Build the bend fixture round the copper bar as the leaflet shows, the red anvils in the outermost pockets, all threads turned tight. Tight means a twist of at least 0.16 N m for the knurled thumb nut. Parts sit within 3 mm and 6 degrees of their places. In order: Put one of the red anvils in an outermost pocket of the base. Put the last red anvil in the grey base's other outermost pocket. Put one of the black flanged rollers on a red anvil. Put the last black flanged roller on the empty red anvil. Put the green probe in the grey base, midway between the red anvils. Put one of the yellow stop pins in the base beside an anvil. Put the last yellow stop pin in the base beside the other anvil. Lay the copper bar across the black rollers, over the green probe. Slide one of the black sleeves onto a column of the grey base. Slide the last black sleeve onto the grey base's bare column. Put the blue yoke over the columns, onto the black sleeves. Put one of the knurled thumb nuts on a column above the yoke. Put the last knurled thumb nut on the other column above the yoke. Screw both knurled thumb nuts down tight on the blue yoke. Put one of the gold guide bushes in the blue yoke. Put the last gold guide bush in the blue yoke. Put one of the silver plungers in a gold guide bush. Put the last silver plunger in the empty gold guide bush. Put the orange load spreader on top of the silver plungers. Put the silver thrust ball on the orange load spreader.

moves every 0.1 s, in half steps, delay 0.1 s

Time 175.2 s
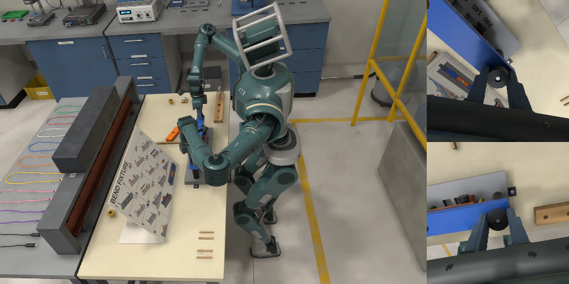C542 R461744570500600498522502598029e478663639 L457745489500600501531501405029e487683420

R500500503501606498500 L500500500500606500500
R500500503501604498500 L500500500500604500500
R500500503501604498500e506480490 L500500500500604500500
R500500503501602498500 L500500500500602500500e500500500
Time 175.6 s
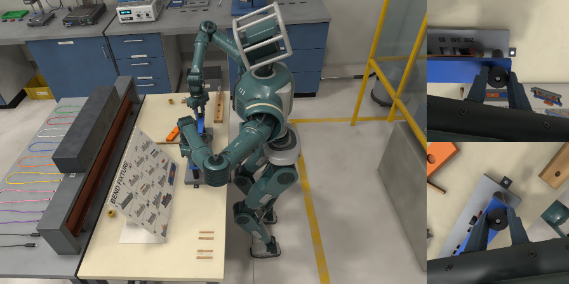C542 R461744570499600498585502553029e479659638 L457745489500600501454501411029e487684420

R499500502501582498500 L500500500500582500500
R499500502500556497500 L500500500500556500500
R499500502500530497500 L500500500500530500500
hold
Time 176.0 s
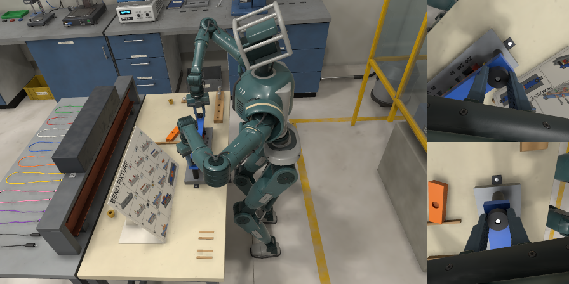C542 R461744570499600498600501502029e479656636 L457745489500600501415500447029e487684419

hold
R499500502501500498513 L500500500500500500513
hold
hold
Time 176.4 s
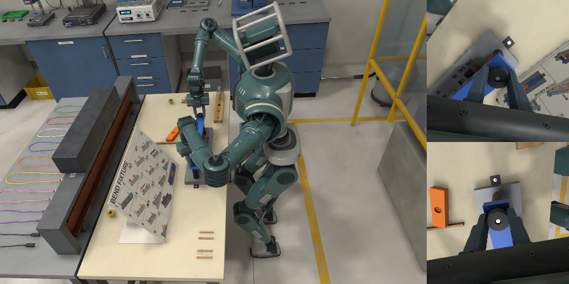C542 R461744570499600499600501500040e479656636 L457745489500600501414500449039e487684419

hold
R500500500500492500500 L500500500500492500500
R500500500500454500500 L500500500500454500500
R503500500498416499500 L500500500500416500500e499494504
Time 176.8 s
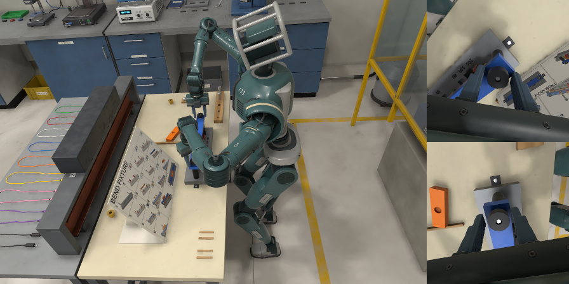C542 R461744570500600499600500507042e479657636 L457745489500600501418500443042e487684419

R500500500498400499500 L500500500500400500500
R500500500499396502500e496516507 L499498502500396500500
R500500500499394502500 L500500500500394500500
R500500500500396500500 L500502500500396500500
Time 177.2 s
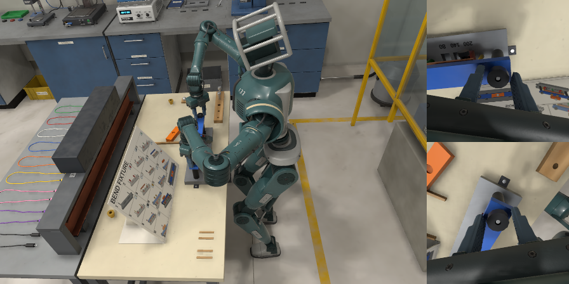C542 R461744570500600498567501574042e478661639 L457744489500600500480500402042e487683420

R500500500500396500500 L500500500500396500500
R500500500500394500500e496514505 L500500500500396500500e500492500
R500500500498394499500 L500500500500394500500
R500500500498396499500 L500500500500394500500
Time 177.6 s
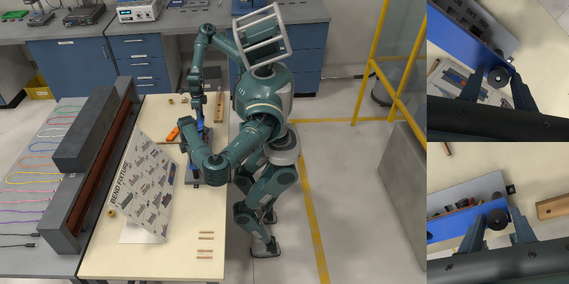C542 R461744570500600499494501600042e477665640 L457745489500600500556500417042e486682420

R500502500499394502500 L500500500500394500500
R500502500499394502500e497510503 L500500500500396500500e502494501
R500500500500396500500 L500500500500396500500
R500498500500396500500 L500500500499396502500
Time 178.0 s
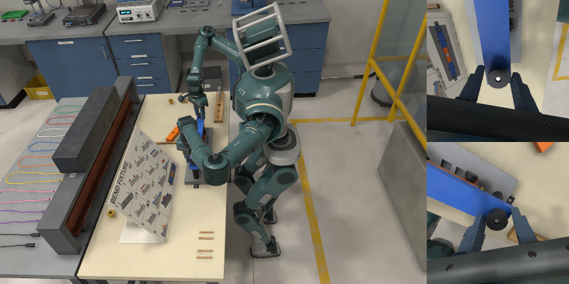C542 R461744570500600499424501565042e477668641 L457745489500600500598500482042e486682420

R500500500498396499500 L500500500499394502500
R500500500498396499500e497510503 L500500500500396500500e503494500
R500500500500394500500 L500500500500396500500
R500500500499394502500 L500500500500394500500
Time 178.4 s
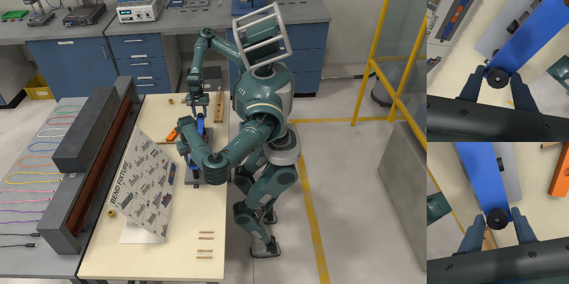C542 R461744570501600499400500492042e476671642 L457745489500600500582500558042e486681420

R500500500500396500500 L500500500500396500500
R500500500500396500500e499508502 L500500500500396500500e503494500
R500500500498396499500 L500500500499394502500
R500500500498396499500 L500500500499394502500
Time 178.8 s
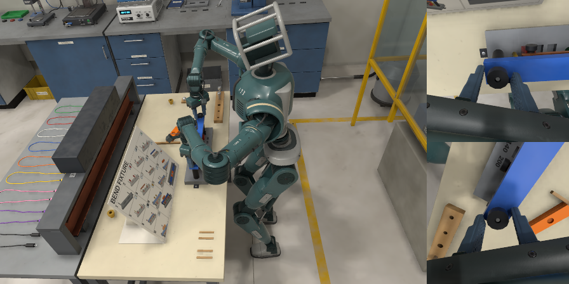C542 R461744570500600499436499423042e476674643 L457745489500600500516500599042e486681420

R500500500500394500500e499506504 L502500501500396500500
R501500498499394502500 L500500500500396500500
R501500498500396500500 L500500500500396500500e501494498
R500502500500396500500 L500500500500396500500
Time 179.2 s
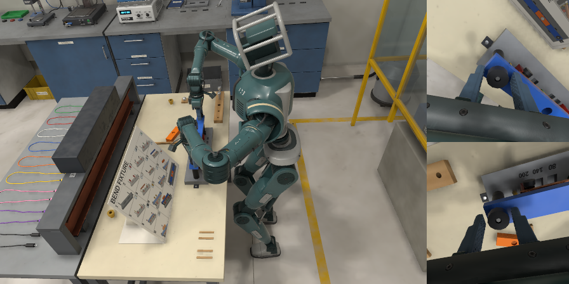C542 R461744570500600498511499401042e475676643 L457745489500600500440500580042e487680420

R498500499500396500500 L500500500499396502500
R500500500500398500500e500506503 L500500500499398502500
R500500500500420500500 L500500500500420500500e500492503
R500500500500446500500 L500500500500444500500
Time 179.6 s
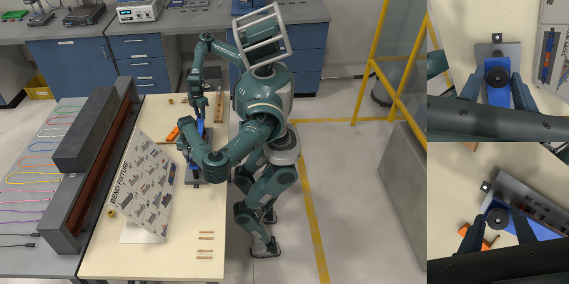C542 R461744570500600499576499435042e475678644 L457745489500600500401500517042e487680420

R500500500500470500500 L500498500500470500500
L500500500
hold
R500500500500502500460 L500500500500500500460
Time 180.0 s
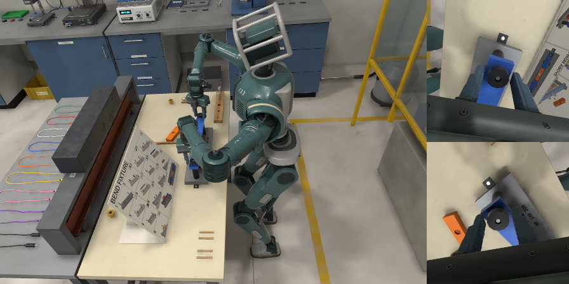C542 R461744570499600499587500451042e475678644 L457745489500600500400500498042e487679420

R500500500500500500460 L500500500500500500460
R500500500500500500461 L500500500500500500460
hold
R500500500500506500500 L500500500500508500500
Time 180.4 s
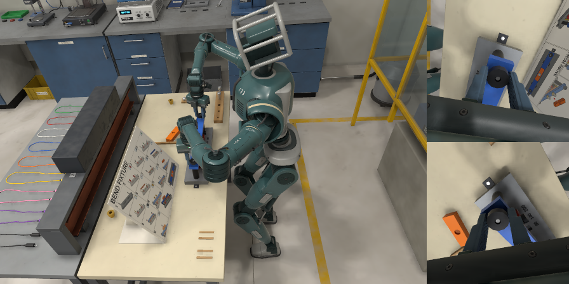C542 R461744570499600499587500451031e475678644 L457745489500600500400500498031e487679420

R500500500500538500500 L500500500500544500500
R499500502500572500500e501490498 L500500500500582500500
R499500502500588500500 L500500500500598500500
R499500502500590500500 L500500500500600500500
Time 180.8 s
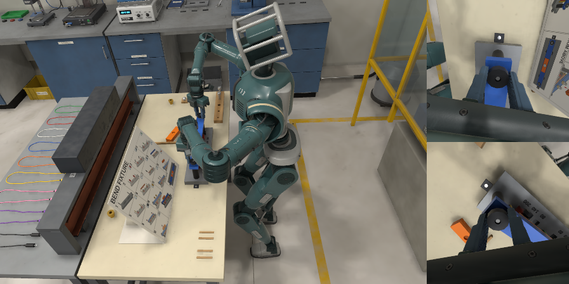C542 R461744570500600499564499423031e475677644 L457745489500600500408500539031e487680420

R499500502500590500500 L500500500500600500500
R499500502500590500500e501488496 L500500500500602500500e502498501
R499500502500590500500 L500500500500602500500
R499500502501590498500 L500500500500602500500
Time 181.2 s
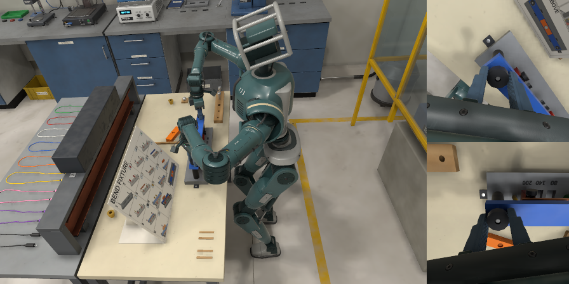C542 R461744570500600498500498400031e476675643 L457745489500600500461500592031e487680420

R499500502501590498500 L500500500498602499500
R499500502502590501500e501486496 L500500500498602499500e499500502
R499500502502590501500 L500500500500600500500
R499500502503590500500 L500500500500602500500
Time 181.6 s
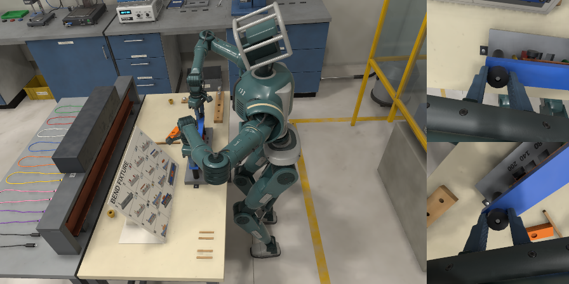C542 R461744570500600499437499422031e476673643 L457745489500600500535500594031e487681420

R499500502501590498500e501488496 L500500500498602499500e498498499
R499500502501590498500 L500500500498602499500
R500500503503590500500 L500500500498602499500
R500500503503590500500 L500500500500602500500
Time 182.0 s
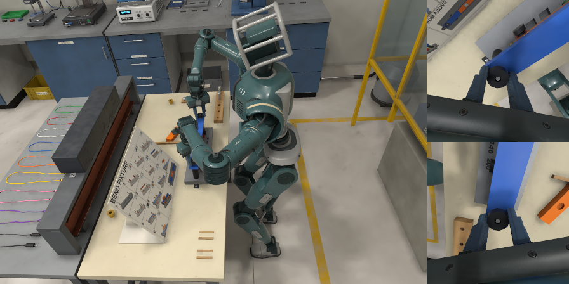C542 R461744570500600498402500479031e476671642 L457745489500600500591500542031e486682420

R500500503501590498500e503486497 L500500500500602500500e502498501
R500500503501590498500 L500500500500602500500
R500500503501592498500 L500500500500602500500
R500500503501590498500 L500500500500600500500
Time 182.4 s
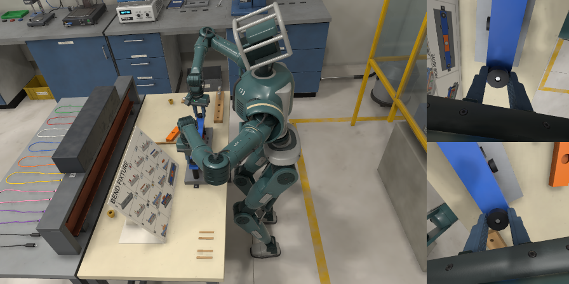C542 R461744570500600498411501546031e477669642 L457745489500600501594501467031e487682420

R500500503501590498500e502484494 L500500500500602500500e499500502
R500500503501592498500 L500500500498602499500
R499500502501592498500 L500500500500602500500
R497500500500586500500 L500500500500598500500
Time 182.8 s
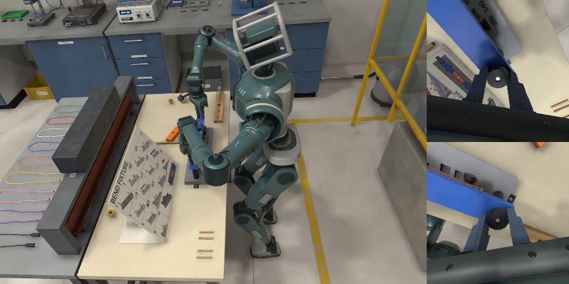C542 R462744570500600498460502592029e477666641 L457745489500600500545501411031e487683420

R496500502500570500500e504486495 L500500500500580500500e499498502
R497500503500550500500 L500500500500556500500
R499500502501528498500 L500500500500530500500
hold
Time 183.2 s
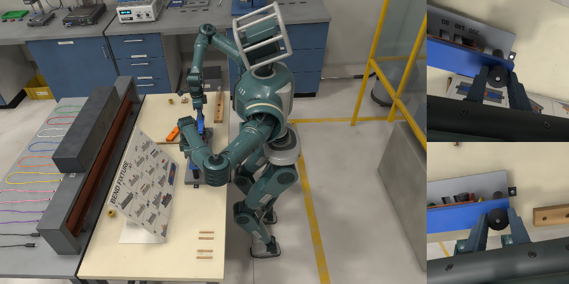C542 R461744570500600498503502600031e477664640 L457745489500600501496501400030e487683419

hold
R499500502502504501514 L500500500500504500515
hold
R499500502500502500500
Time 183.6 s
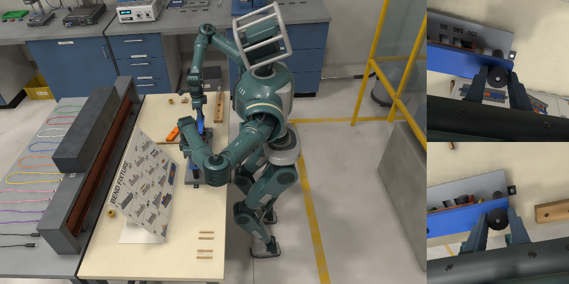C542 R461744570500600499506501600036e477664640 L457745489500600501494501400041e487683419

hold
R500498500 L500498500
R500486500 L500486500
R499470502500498500505 L500472500500498500500
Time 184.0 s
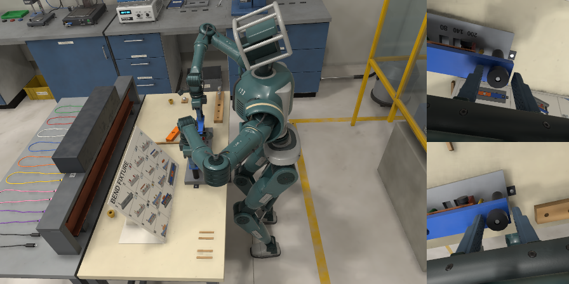C542 R461743570501600498506502600045e478664640 L457744489500600501493501400045e487683419

R493456512500492500500 L501466493500488500500
R483450527500484500500 L503468484500476500500
R471462544500476500500 L504472480500468500500
R464478556500468500500 L505478478498466499500
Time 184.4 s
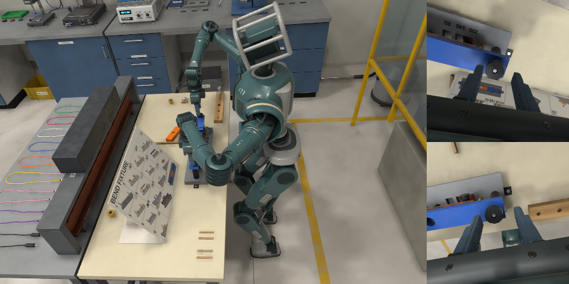C542 R458734574500600498498502600050e483662646 L457737486500600501505501400045e490681418

R460490560500464500500 L502482478500464500500
R459498562500464500500 L504484477500464500500
R460500560500464500500 L504484477500464500500
R460500560500464500500 L504484477500464500500
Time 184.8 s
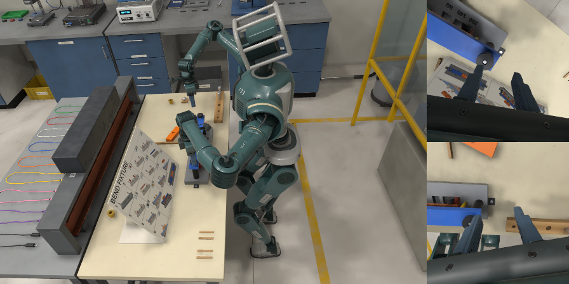C542 R449732587500600498472502596050e488667653 L458733481500600501532501405045e495682415

R459500562500464500500 L504486477500464500500
R459502562502464501500e516510516 L504486477498464499500e520496491
R459502562502464501500 L504486477498464499500
R458498559499464502500 L504486477500464500500
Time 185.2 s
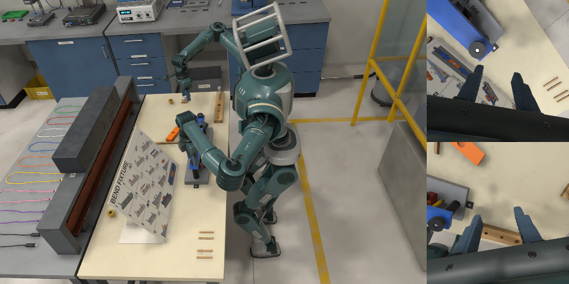C542 R440732601500600499447501585050e491671657 L459730476500600500557500418045e500682413

R458500559500464500500 L504488477500464500500
R460500560500464500500 L504488477500464500500
R460500560500464500500 L504486477500464500500
R460500560502464501500 L504486477500464500500
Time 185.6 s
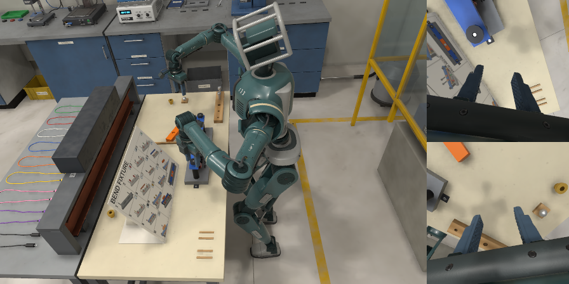C542 R431732615500600498426502567050e492674659 L460727471500600501578501437045e504683411

R459500562500464503500 L504488477500464500500
R459500562499464502500 L504490477500464500500
R460500560500464500500 L504490477499464502500
R458502559502464501500 L504490477497464500500
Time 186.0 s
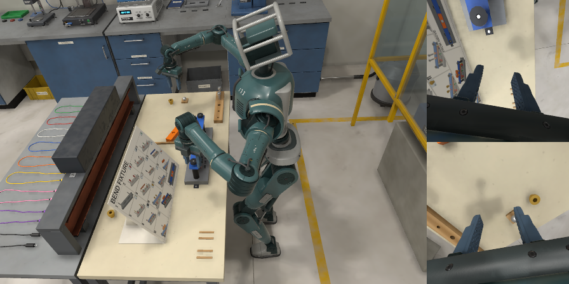C542 R422732629500600498411501545050e491676659 L460724466499600501592501461045e509685409

R458508559502464501500e482502487 L504492477500466500500
R460516560502464501500 L504494477500466500500
R463538557500466500500 L503500481500470500500
R465560551500470500500 L502506486500478500500
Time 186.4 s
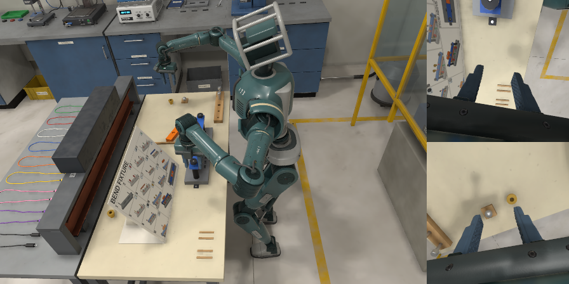C542 R413735642500600499402500519050e487679656 L461723461499600500599501486045e512687408

R476576535502478501500 L499506492500488500500
R490580515500488503500
R498576506
R499566502
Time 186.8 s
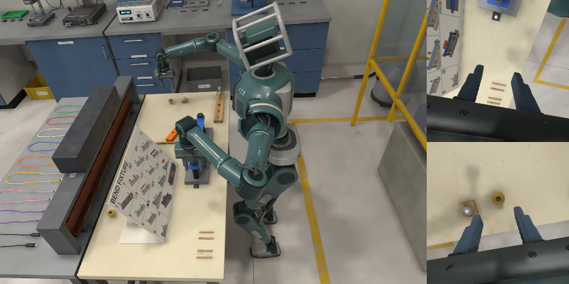C542 R409751648499600499400499506050e484687655 L461724459499600500600501494045e513687408

R498552499
R501538498
R501518498
R500506500
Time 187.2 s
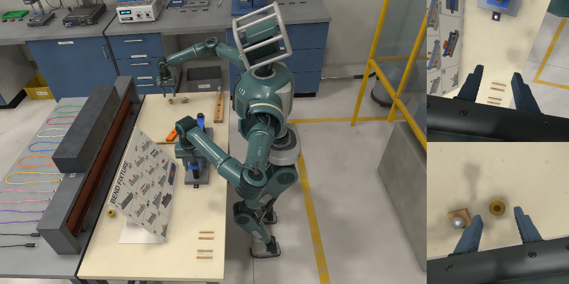C542 R409762648499600499400499506050e483690654 L461724459499600500600501494045e513687408

hold
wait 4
R498498499
hold
hold
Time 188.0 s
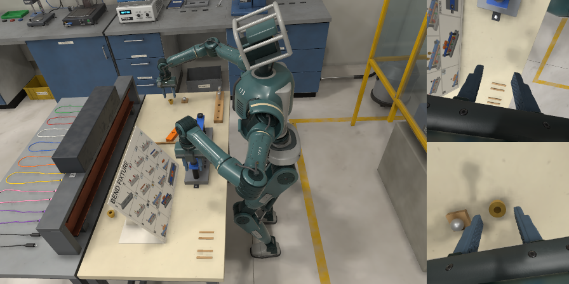C542 R409762648499600499400499506050e483690654 L461724459499600500600501494045e513687408

hold
R501506498
R501514498
R502526501
R502532501
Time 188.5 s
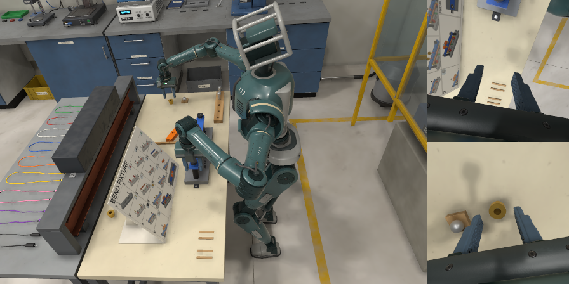C542 R409764648499600499400499506050e482692654 L461724459499600500600501494045e513687408

R501528498
R501518498500502500500
hold
R499502502500500500500
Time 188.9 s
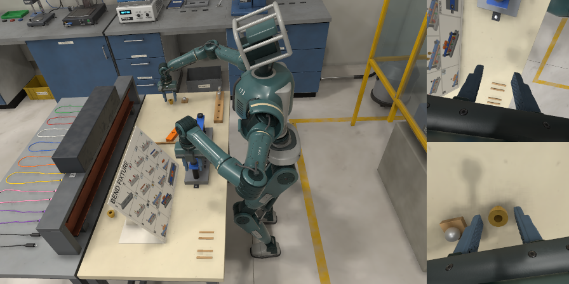C542 R409769648499600499400499507050e482694654 L461724459499600500600501494045e513687408

R499500502500500500460
R500500500500500500460
R500500500500500500460
R500500500500500500464
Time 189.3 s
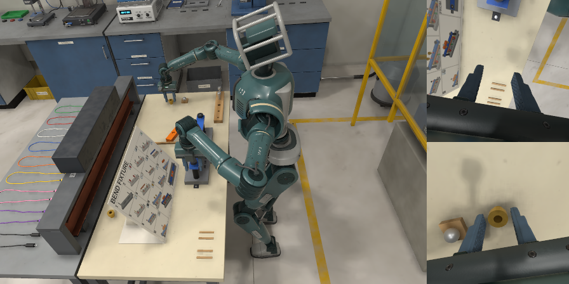C542 R409769648499600499400499507031e482694653 L461724459499600500600501494045e513687408

hold
hold
R500496500
R500482500
R500462500
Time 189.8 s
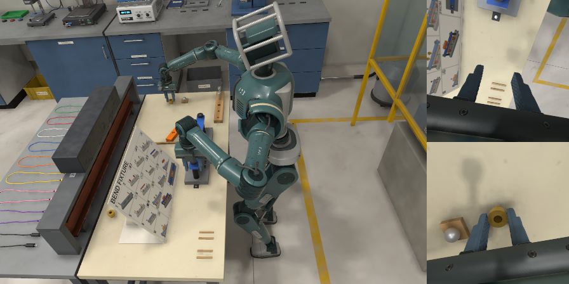C542 R409768648499600499400499507029e482693654 L461724459499600500600501494045e513687408

R500432500
R501408498e506454505
R502396494
R507396482
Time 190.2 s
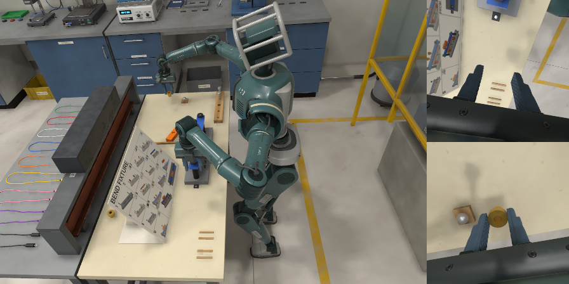C542 R409749647499600499400499507029e484684655 L461724459499600500600501494045e513687408

R518410460
R530432436
R538460417
R543482405
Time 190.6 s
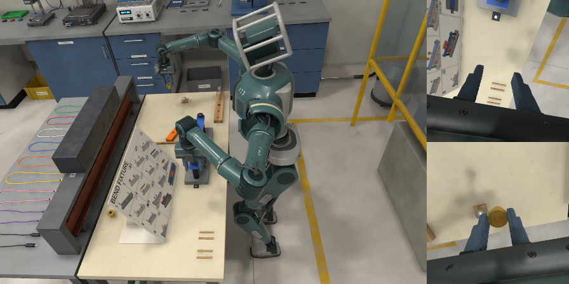C542 R415734634499600499400499507029e488677657 L461724459499600500600501494045e513687408

R544496401e504484498
R545500399
R546502401
R545500402
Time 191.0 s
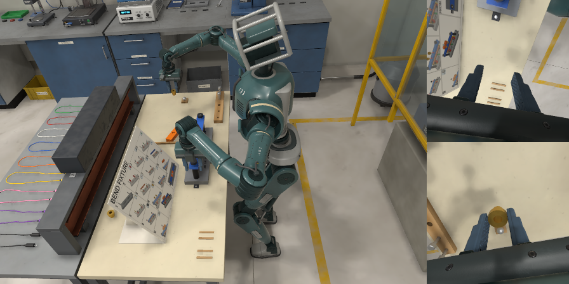C542 R425733612499600499400499507029e488675656 L461724459499600500600501494045e513688408

R544500401
R544500401e475482471
R544500401e471478463
R544500401
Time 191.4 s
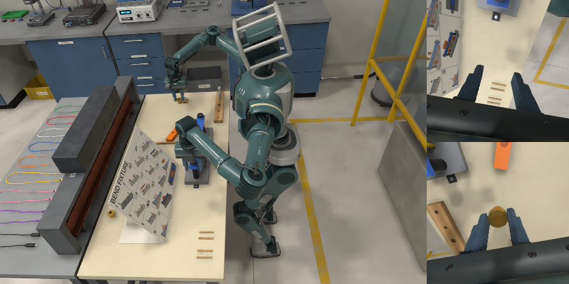C542 R435733590499600499400499507029e482671649 L461724459499600500600501494045e513687408

R544500401
R544498401
R545498402
R545500402e465480432
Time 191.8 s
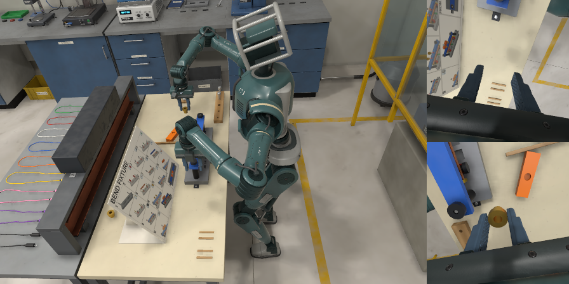C542 R445733568500600499400500506029e474668638 L461724459499600500600501494045e513687408

R544500401
R542500402
R544504404
R540510411
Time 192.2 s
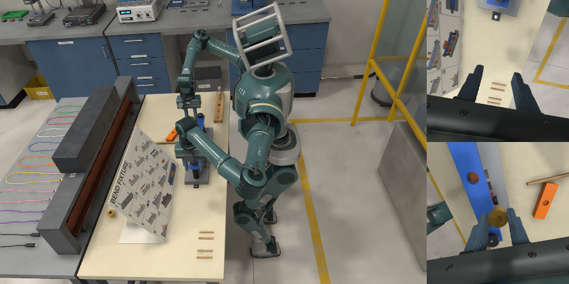C542 R455734547500600499400500506029e467665620 L461724459499600500600501494045e513687408

R528516435
R515518463
R507512485
hold
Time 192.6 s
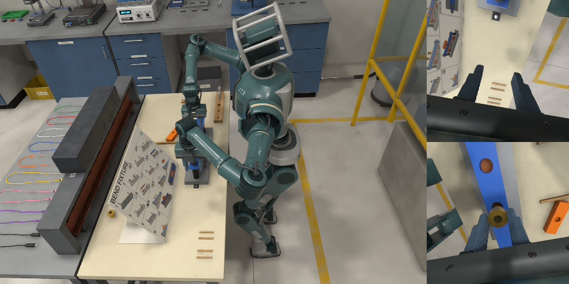C542 R460737537500600498400500506029e465666611 L461724459499600500600501494045e513687408

hold
R499500502
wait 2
R500506500
R500512500502500501500
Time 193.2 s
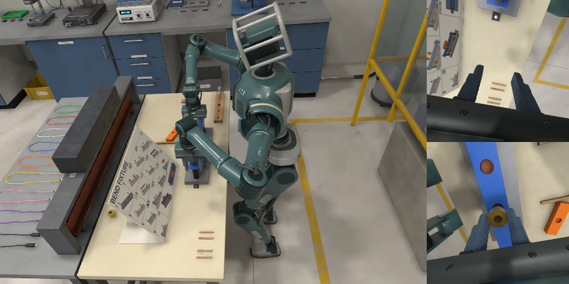C542 R460738537500600498400500506029e464666611 L461724459499600500600501494045e513687408

R500516500
R500516500
R500514500
R500510500e500498497
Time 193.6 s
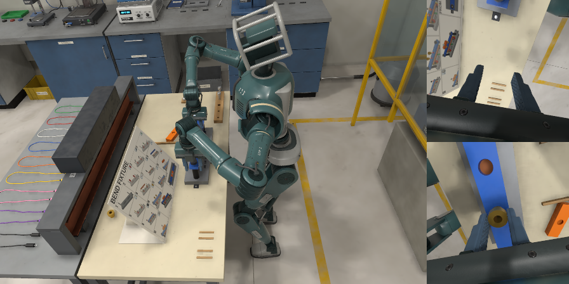C542 R460741537500600499400500506029e464667610 L461724459499600500600501494045e513687408

R499510502 L500500500
hold
hold
R500508503501538498500
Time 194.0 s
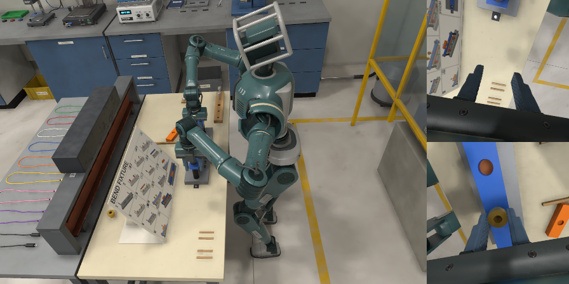C542 R460741537500600499400500506029e464666610 L462724459499600500600501494045e513687408

R500508503501578498500
R500506500502592501500
R500504500502588501500e508478491
R499500502500572500500
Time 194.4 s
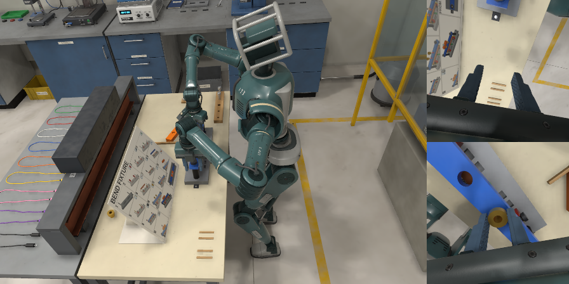C542 R460742537500600499423501563029e465663609 L461724459499600500600501494045e513687408

R499498502500552500500
R502502501500528500500
R502508501500510500500
R500512500
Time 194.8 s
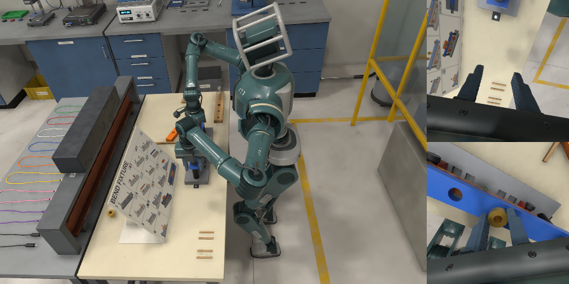C542 R460743537500600499441501581029e466662608 L461724459499600500600501494045e513687408

R499510502
R499506502
R502502501
hold
hold
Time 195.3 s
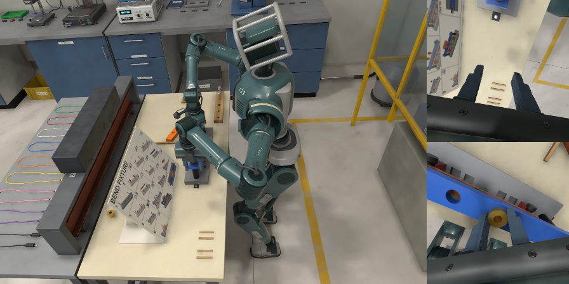C542 R460744537500600498441501581029e465663608 L461724459499600500600501494045e513687408

R502502501501500498515 L487490503500500500505
L472478503
L448464503e459466515
L429450504
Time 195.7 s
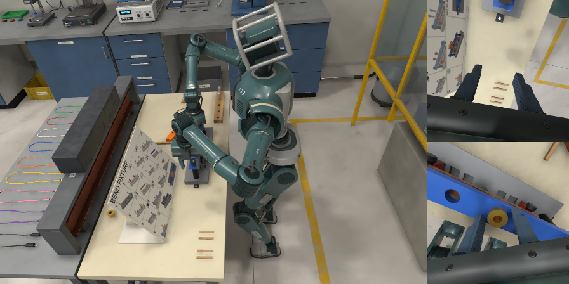C542 R460745537501600499441501581044e465663608 L455719460499600500600501494050e508684410

L418442505
R498498499 L417440506
R499486502 L415440505500500500500
R499472507500500500506 L415440505
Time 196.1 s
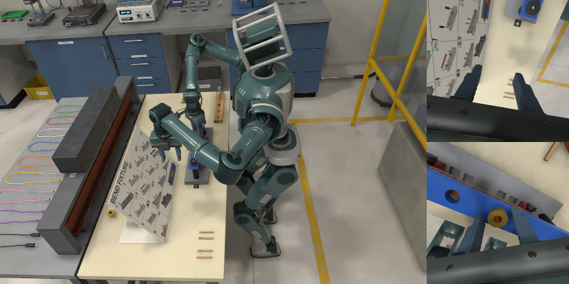C542 R460743537501600499441501581044e465663608 L437706461500600500600500494050e494674417

R503462534 L415442505
R506460565 L415442505e446448559
R505466588 L417444506e451444566
R506472599498500499500 L421450507e452450570
